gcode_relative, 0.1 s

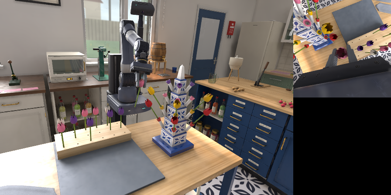R 445 -94 302, 47 -23 -85, -15 -97 17, 29. Base. Camera 1230 -529 553, -81 49 -34, 50 86 5

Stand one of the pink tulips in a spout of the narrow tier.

G91 G1 X12.3 Y18.6 Z14.2 A-1.1 B1.5 C0.3 S28.0
